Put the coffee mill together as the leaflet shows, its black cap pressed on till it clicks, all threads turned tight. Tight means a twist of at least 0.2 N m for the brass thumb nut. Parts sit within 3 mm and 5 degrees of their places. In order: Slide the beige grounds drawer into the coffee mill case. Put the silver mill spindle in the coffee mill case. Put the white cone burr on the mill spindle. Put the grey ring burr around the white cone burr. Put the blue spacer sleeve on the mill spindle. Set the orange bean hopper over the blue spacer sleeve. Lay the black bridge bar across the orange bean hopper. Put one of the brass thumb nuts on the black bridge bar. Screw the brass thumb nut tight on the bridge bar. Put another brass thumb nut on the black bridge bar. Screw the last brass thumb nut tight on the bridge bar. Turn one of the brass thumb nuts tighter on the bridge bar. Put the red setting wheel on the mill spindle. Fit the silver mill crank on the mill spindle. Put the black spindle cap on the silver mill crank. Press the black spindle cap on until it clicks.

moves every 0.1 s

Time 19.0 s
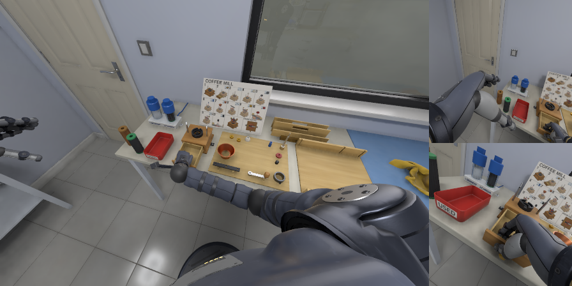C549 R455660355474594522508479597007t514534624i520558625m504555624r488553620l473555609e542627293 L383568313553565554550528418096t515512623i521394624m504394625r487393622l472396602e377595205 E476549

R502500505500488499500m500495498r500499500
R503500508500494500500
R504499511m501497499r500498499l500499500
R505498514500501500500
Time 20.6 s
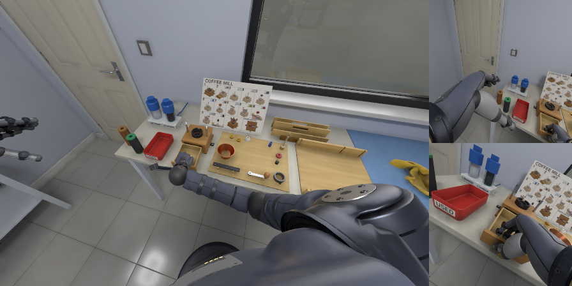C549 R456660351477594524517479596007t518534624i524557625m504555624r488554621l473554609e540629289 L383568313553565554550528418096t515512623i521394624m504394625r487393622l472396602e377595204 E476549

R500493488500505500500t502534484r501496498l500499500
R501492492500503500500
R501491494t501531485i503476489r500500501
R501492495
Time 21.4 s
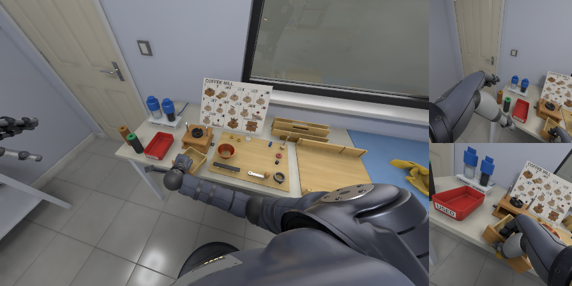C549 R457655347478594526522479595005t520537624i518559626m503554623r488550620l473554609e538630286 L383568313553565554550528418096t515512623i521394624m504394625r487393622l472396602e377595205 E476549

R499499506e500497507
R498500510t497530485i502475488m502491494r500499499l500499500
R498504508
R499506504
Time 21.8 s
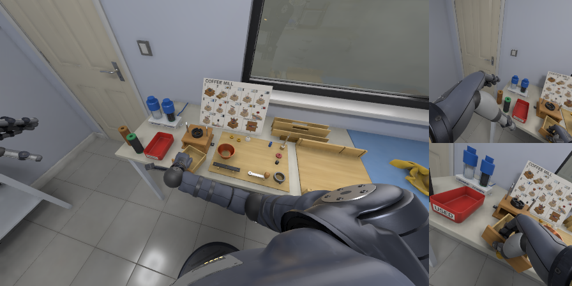C549 R456656349478594526522479595005t520536624i519559626m505555623r488550620l473554609e538629288 L383569313553565554550528418096t515512623i521394624m504394625r487393622l472396602e377595204 E476549

R500507501t496530485m500489494r500499500
R501507500
R501507499
R500507500
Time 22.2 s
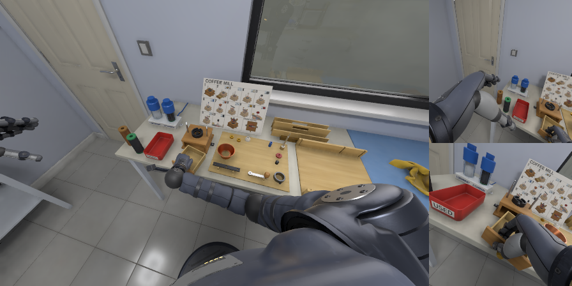C549 R456659350478594526522479595006t519536624i519558625m504554623r488551620l473553609e538629288 L383569313553565554550528418096t515512623i521394624m504394625r487393622l472396602e377595205 E476549

R500505500
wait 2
Rt497516494i500488495m501494497
Rt499500500i500499500m500499500r500499500
Rt500499500i500502500m500501500r500502500l500502500
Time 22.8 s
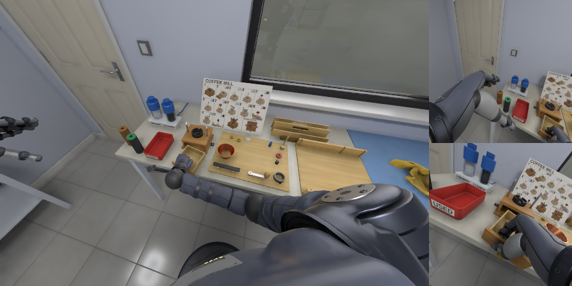C549 R456660350478594526522479595008t519533624i519559625m504554623r488550621l473553609e538629288 L383569313553565554550528418096t515512623i521394624m504394625r487393622l472396602e377595205 E476549

Rt500498500i500503500m500503500r500503500l500503500
Rt500497500i500504500m500504500r500505500l500505500
Rt499492500i500508500m500509501r500509500l500509500
R500500500t497492500i501508500m500510501r500514501l500513500
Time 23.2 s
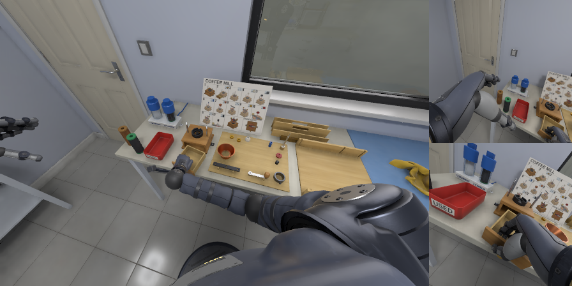C549 R456661350478594526522479595020t518528624i519565625m504561624r488558620l473561609e538629288 L383569313553565554550528418096t515512623i521394624m504394625r487393622l472396602e377595205 E476549

Rt497495500i501505500m500508501r500513501l499511500
Rt497498500m500505501l500508500
Rt498499500i501500500
Rt499500500
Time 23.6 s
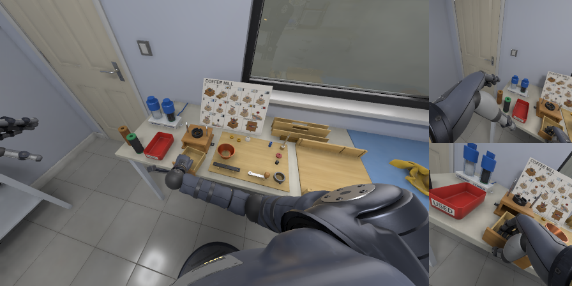C549 R456661350478594526522479595028t515525624i521568625m504568625r488568621l473571609e538629288 L383569313553565554550528418096t515512623i521394624m504394625r487393622l472396602e377595205 E476549

hold
hold
hold
R503488497t500497500i500503500m500503500r500503500l500503500
R505477494
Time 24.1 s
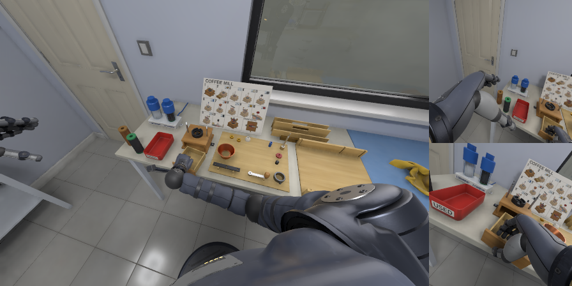C549 R457657349478594526522479595030t515524624i521569625m504569625r488570621l473572609e538629288 L383569313553565554550528418096t515512623i521394624m504394625r487393622l472396602e377595205 E476549

R507473492
R507475493t500499500
R504485496e503499504
Re502499504
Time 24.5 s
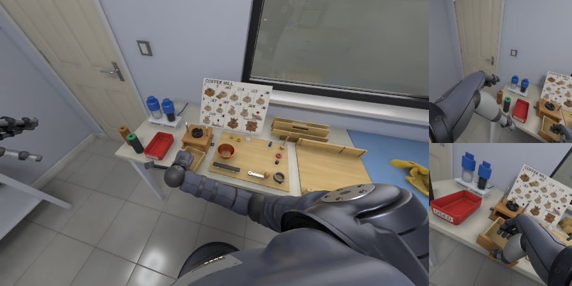C549 R459649347478594526522479595034t515522624i521571625m504571625r488572621l473574609e540629288 L383568313553565554550528418096t515512623i521394624m504394625r487393622l472396602e377595205 E476549

hold
hold
R504498500498503506500
R508497500496506511500
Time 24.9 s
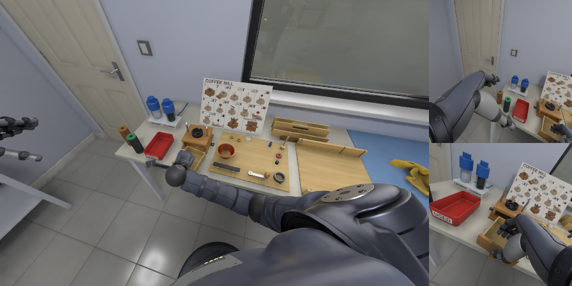C549 R460649347473593525526482595034t515522624i521571625m504571625r488572621l473574609e541629288 L383569313553565554550528418096t515512623i521394624m504394625r487393622l472396602e377595205 E476549

R509498500495508512500e510502497
R509498500495508513500e512499504
R508499500495508513500e514499506
R506501501495508512500e512499506
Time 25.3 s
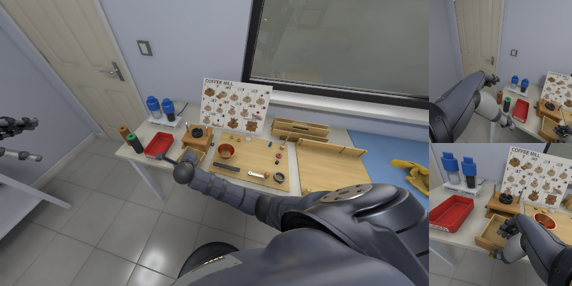C549 R463648346459588522540496592034t515522624i521571625m504571625r488572621l473574609e546630288 L383568313553565554550528418096t515512623i521394624m504394625r487393622l472396602e377595205 E476549

R502504501497505508500e506499503
R498507502498502503500
R497508502
R498505501500500500500
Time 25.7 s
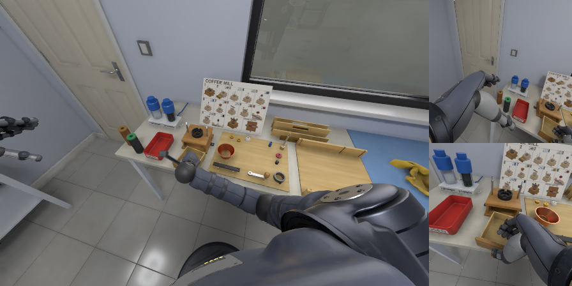C549 R462651347455587521543500590034t515522624i521571625m504571625r488572621l473574609e547630288 L383568313553565554550528418096t515512623i521394624m504394625r487393622l472396602e377595205 E476549

hold
R500501500
hold
hold
hold
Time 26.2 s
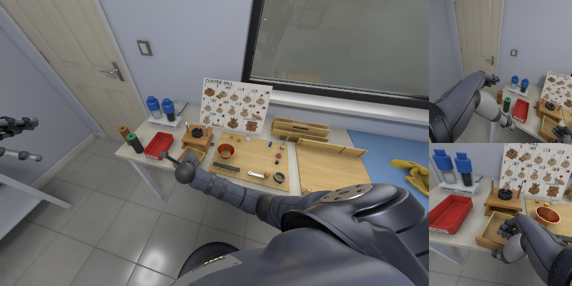C549 R462651347455587521543500590034t515522624i521571625m504571625r488572621l473574609e547630288 L383568313553565554550528418096t515512623i521394624m504394625r487393622l472396602e377595205 E476549

R496507502
R493514503
R492515503
R493513503t500504500i500496500m500497500r500496500l500496500
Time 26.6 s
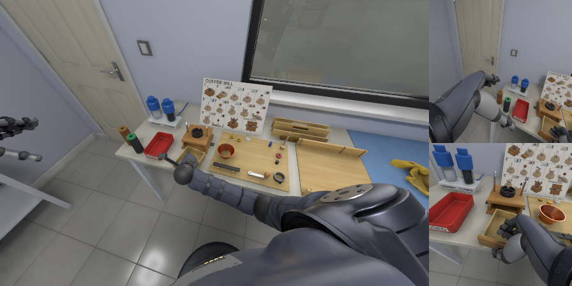C549 R460655348455587521543500590034t515522624i521571625m504571625r488572621l473574609e545630288 L383568313553565554550528418096t515512623i521394624m504394625r487393622l472396602e377595205 E476549

R495511503t500505500m500496500r500495500l500495500
R495510502i500496500m500496500
R496508502i500499500m501500500r500497500l500497500
R497505502t501512497i500494498m500497499
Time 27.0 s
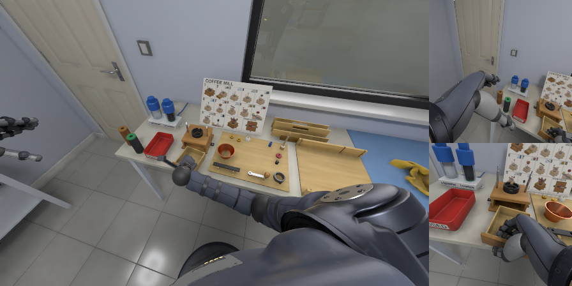C549 R457660350455587521543500590025t515527624i521567625m504567625r488567621l473569609e543630287 L383568313553565554550528418096t515512623i521394624m504394625r487393622l472396602e377595205 E476549

R499503501t500503500i500498500m500499500
Rt501511497i500494499m500497499
Rt500498501i500502501m500501501r500497500l500497500
Rt500507498i500497499m500498500r500496500l500496500
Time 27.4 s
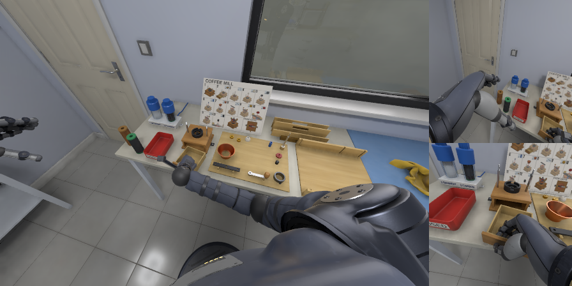C549 R457661350455587521543500590014t516534623i521562624m504565624r488565622l473567609e543630287 L383568313553565554550528418096t515512623i521394624m504394625r487393622l472396602e377595205 E476549

Rt501516495i500493498m500495499
Rt503529487i499484495m500491497r500497500l500497500
Rt504529486i499486495m500492497
Rt504529486i499484494m500493498r500495498l499497500
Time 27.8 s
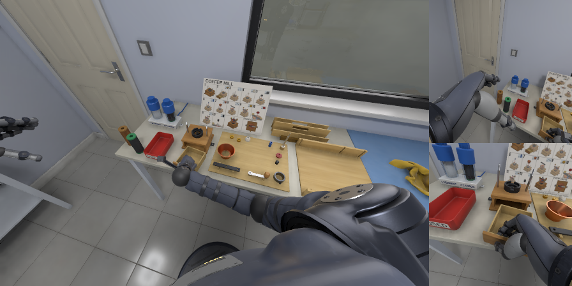C549 R457661350455587521543500590007t515539622i520561624m504562624r488562622l473563609e543630288 L383568313553565554550528418096t515512623i521394624m504394625r487393622l472396602e377595205 E476549

Ri500483493m501492497r500494498
Rl500498500
Rt505529485
hold
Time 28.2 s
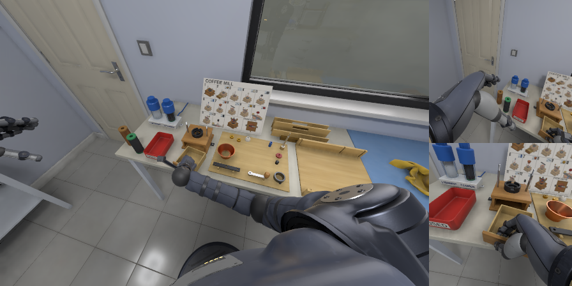C549 R457661350455587521543500590007t516538622i522560624m505561624r487560621l473561609e543630287 L383568313553565554550528418096t515512623i521394624m504394625r487393622l472396602e377595205 E476549

hold
R500496499503496498500
R500493496506492495500
R499492493507490494500e509498507
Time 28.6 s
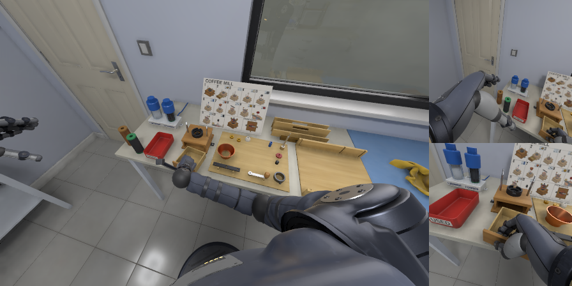C549 R457659348458588523535493593007t517539622i522562625m505561624r487559621l473561609e544630288 L383568313553565554550528418096t515512623i521394624m504394625r487393622l472396602e377595204 E476549

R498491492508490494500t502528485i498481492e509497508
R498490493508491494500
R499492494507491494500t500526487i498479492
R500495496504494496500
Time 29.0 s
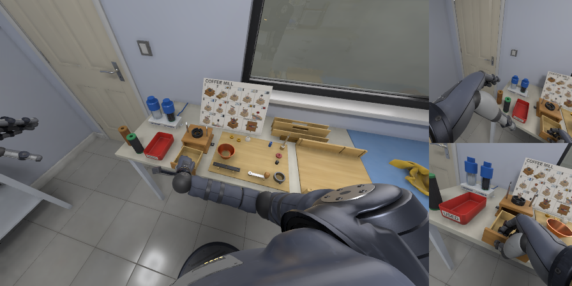C549 R456656346462589527521480596006t518540622i522563625m505561624r487559621l473561609e548629291 L383569313553565554550528418096t515512623i521394624m504394625r487393622l472396602e377595205 E476549

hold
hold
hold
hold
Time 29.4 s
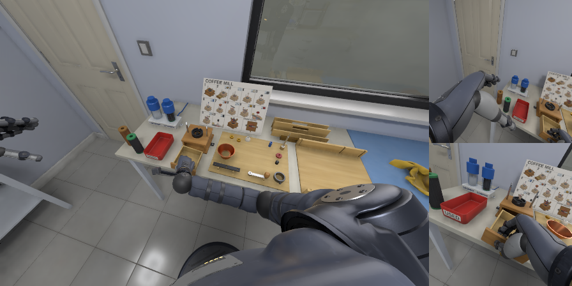C549 R456656345462589527520480596007t517540622i522562625m505561624r487559621l473561609e548629291 L383569313553565554550528418096t515512623i521394624m504394625r487393622l472396602e377595205 E476549

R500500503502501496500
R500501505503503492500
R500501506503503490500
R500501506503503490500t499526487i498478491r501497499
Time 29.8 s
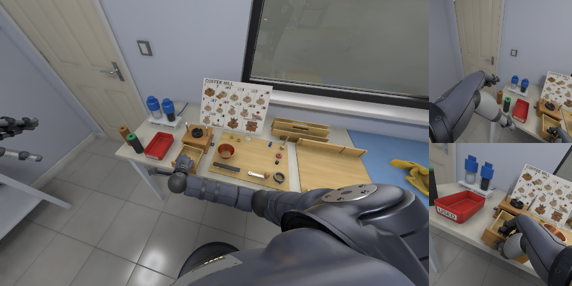C549 R457656348473591531521474594006t517540622i521563625m505561624r487559621l473561609e544628292 L383569313553565554550528418096t515512623i521394624m504394625r487393622l472396602e377595205 E476549

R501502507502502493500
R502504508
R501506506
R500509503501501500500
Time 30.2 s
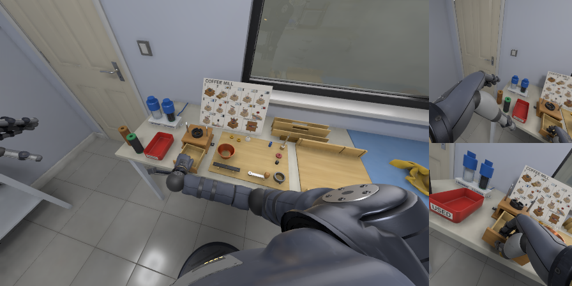C549 R457659351478592533521472594006t516540622i518562625m505561624r488558621l473561609e541627293 L383569313553565554550528418096t515512623i521394624m504394625r487393622l472396602e377595205 E476549

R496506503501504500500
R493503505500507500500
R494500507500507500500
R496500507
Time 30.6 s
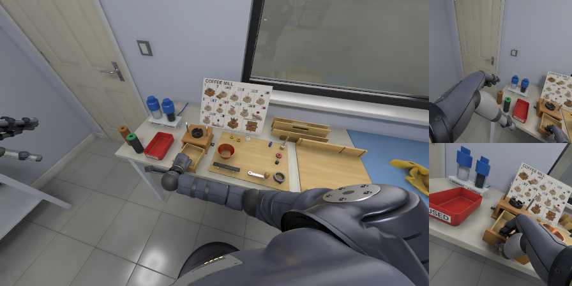C549 R455660353481592535529471591007t515540622i518562625m505561624r488558621l473561609e536627292 L383569313553565554550528418096t515512623i521394624m504394625r487393622l472396602e377595205 E476549

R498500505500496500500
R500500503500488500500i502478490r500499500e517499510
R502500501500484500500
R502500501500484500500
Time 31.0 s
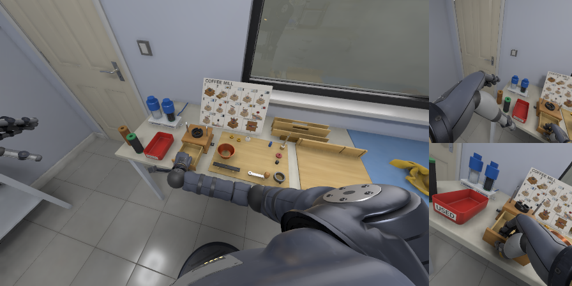C549 R454660354475592531513471595006t516540622i519562625m505560624r488558621l473561609e541626296 L383568313553565554550528418096t515512623i521394624m504394625r487393622l472396602e377595205 E476549

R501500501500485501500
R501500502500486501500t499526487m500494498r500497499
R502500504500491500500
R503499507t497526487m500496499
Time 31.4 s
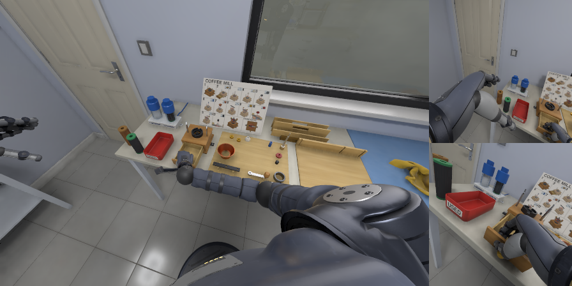C549 R455660355471592527498472596006t518539622i518563625m504558623r488555620l473561609e549625299 L383568313553565554550528418096t515512623i521394624m504394625r487393622l472396602e377595205 E476549

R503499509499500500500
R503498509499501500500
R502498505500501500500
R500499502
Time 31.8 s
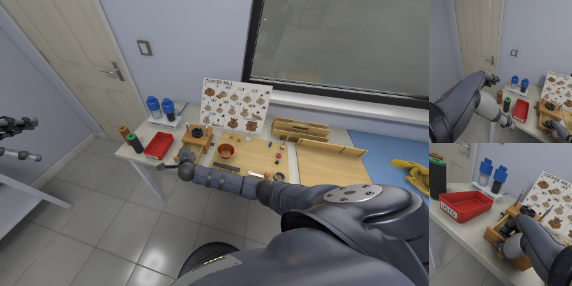C549 R456659358471592526499472596006t518539622i519562625m504559624r488555620l473561609e549624300 L383568313553565554550528418096t515512623i521394624m504394625r487393622l472396602e377595205 E476549

hold
Rt496526487i501477490m500497499r500499500
R501500502500500500500
R504498507499504500500
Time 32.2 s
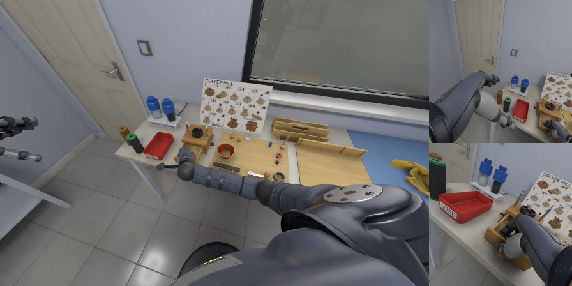C549 R457659359471592526501473596006t515539622i515562624m504559624r488555620l473561609e549624300 L383568313553565554550528418096t515512623i521394624m504394625r487393622l472396602e377595205 E476549

R507497513498507500500t497526487i504476489
R509497518498509500500e494495506
R509497521499509501500i501477490m500495498e494495508
R509497526499507500500t497530485i492485494m500499499r499500500
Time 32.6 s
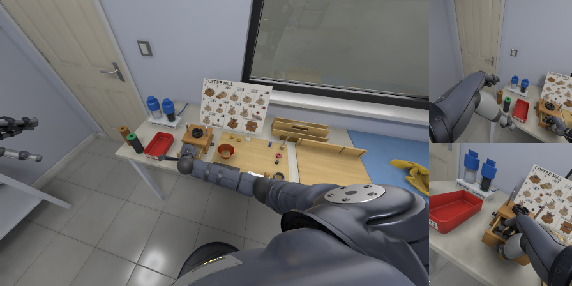C549 R460658366474593527514475596008t512536623i524560624m504558624r488556621l473561609e546623302 L383568313553565555550528418096t515512623i521394624m504394625r487393622l472396602e377595205 E476549

R507499525499504500500t499532484r500499500
R506500516500502500500t503530486i499482492m500497499r501496498
hold
hold
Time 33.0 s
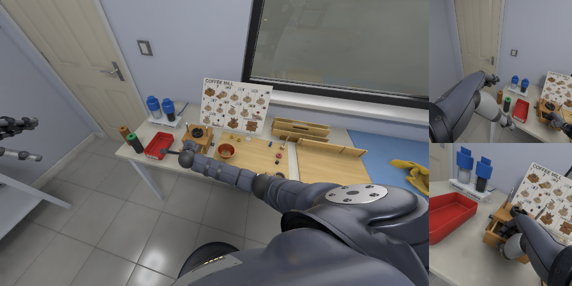C549 R461657371474593527516476596008t511538622i520561624m504560624r488558621l473561609e546621304 L383568313553565554550528418096t515512623i521394624m504394625r487393622l472396602e377595205 E476549

Rt504528486i500480491r500494498
R501500500500500500500
hold
Rt504529486i497482492
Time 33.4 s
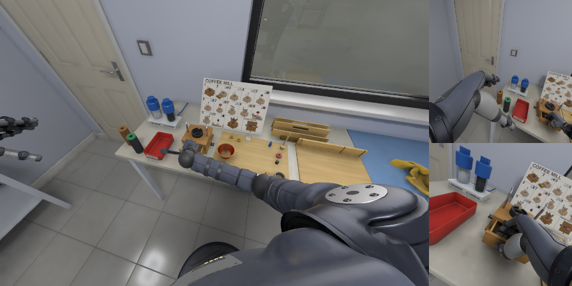C549 R462657371474593527517476596008t513538623i524561625m504560624r487557621l473561609e545621304 L383568313553565554550528418096t515512623i521394624m504394625r487393622l472396602e377595205 E476549

hold
hold
Rt502519492i498487495m500497499r501497499
R500500500t501505499i500497499m500499500r500499500
Rt500499500i501501500m500501500r500501500l500501500
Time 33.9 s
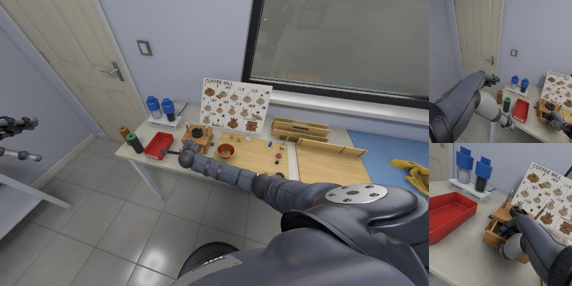C549 R461657371474593527516476596009t513537623i522562625m503560625r487558622l473561609e545621304 L383568313553565554550528418096t515512623i521394624m504394625r487393622l472396602e377595205 E476549

Rt500498500i501502500m500503500r500502500l500503500
Rt500497500i501503500m500504500r500504500l500504500
Rt500493500i501505500m500505500r500507500l500507500
Rt501492500i499506500r500508500l500507500
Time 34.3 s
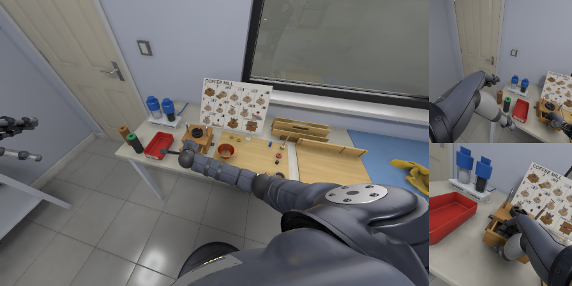C549 R461657371474593527516476596019t513532623i523566625m503565625r487564622l473566609e545621304 L383568313553565554550528418096t515512623i521394624m504394625r487393622l472396602e377595205 E476549

Rt502494501m500503500
Rt502496501i498500500
hold
hold
hold
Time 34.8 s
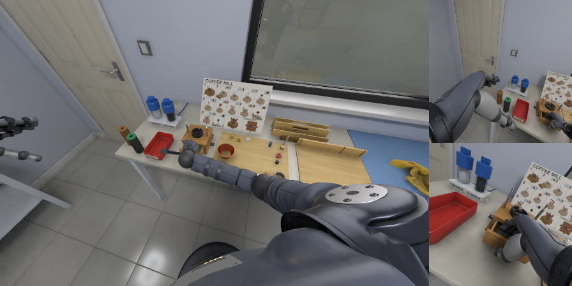C549 R461657371474593528516476596026t515526624i521568625m503567625r487568622l473570609e545621304 L383568313553565554550528418096t515512623i521394624m504394625r487393622l472396602e377595205 E476549

R501489500
R502480499501501499500
R502482494503503495500
R501491486506505491500
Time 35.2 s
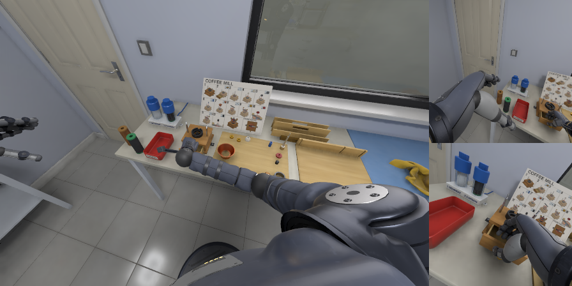C549 R462651370480593531518472594026t515526624i521568625m503567625r487568622l473570609e545621304 L383568313553565554550528418096t515512623i521394624m504394625r487393622l472396602e377595205 E476549

R499499480509507489500
R499505477510508488500
R499507476510508487500
R500508477510508487500e479502491
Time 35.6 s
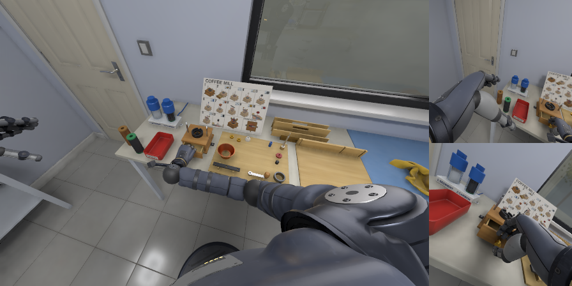C549 R463653360501589546522455587026t515526624i521568625m503567625r487568622l473570609e537623300 L383568313553565554550528418096t515512623i521394624m504394625r487393622l472396602e377595205 E476549

R500512481509508488500
R500515488507506491500
R501519497503503495500
R503519506
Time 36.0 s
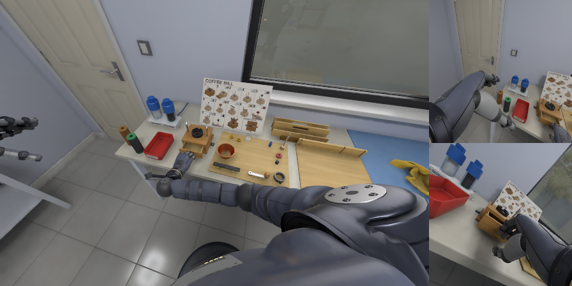C549 R464659357515584553522445581026t515526624i521568625m503567625r487568622l473570609e531624296 L383568313553565554550528418096t515512623i521394624m504394625r487393622l472396602e377595205 E476549

R504512513
R505504518
R506500520i500500501m501500501
R506500520
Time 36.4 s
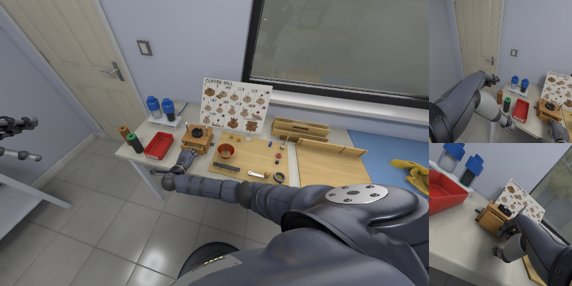C549 R466661364514584552522446581026t515526624i521567625m504567625r487568622l473570609e531623298 L383568313553565554550528418096t515512623i521394624m504394625r487393622l472396602e377595205 E476549

R505500516
R504500512
R503500509
R502500508
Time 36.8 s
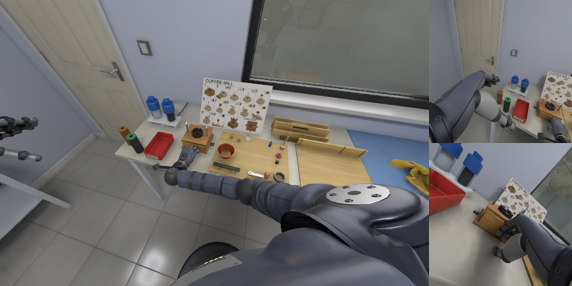C549 R467662369514584552522446581025t515526624i521566626m504567626r487568622l473570609e531622300 L383568313553565554550528418096t515512623i521394624m504394625r487393622l472396602e377595205 E476549

R502500507i500501500
R502500507i500503500
Rm500503500
Ri500507502
Ri500509502m499506501
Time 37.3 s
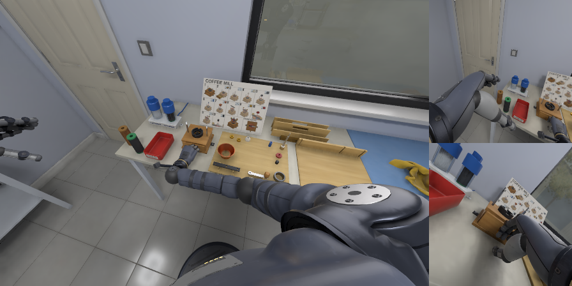C549 R467661371514584553522446581021t515526624i521562624m504563624r487568622l473570609e531621301 L383568313553565554550528418096t515512623i521394624m504394625r487393622l472396602e377595205 E476549

Ri500510502m499507502
R501498502i500511502m500507502
R499486494i500512502m500508502
R497474486i500512502m500507502e504499502
R497480488m500502501
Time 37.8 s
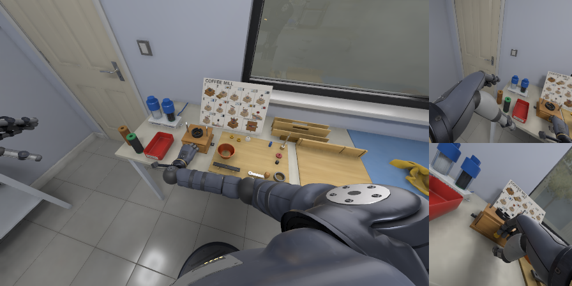C549 R467656367514584552522446581031t515526624i521573626m504571626r487568622l473570609e533621301 L383568313553565554550528418096t515512623i521394624m504394625r487393622l472396602e377595204 E476549

R498493494i500497500m500497500
Ri500493499
Rm500497499
hold
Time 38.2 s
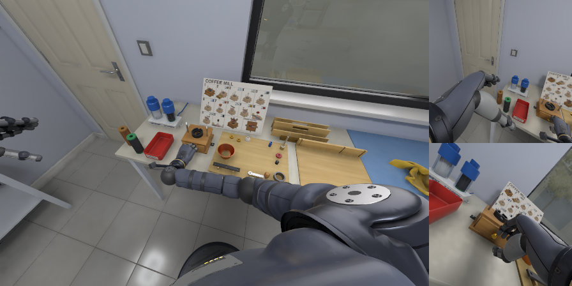C549 R466654366514584552522446581027t515526624i521568626m504568626r487568622l473570609e533621301 L383569313553565554550528418096t515512623i521394624m504394625r487393622l472396602e377595205 E476549

hold
Rt500499501i500501501m500499500
Rt500491502i499511502m501492496r501495497l500499500
Rt500478502i497525502m501479477r502481485l503486495
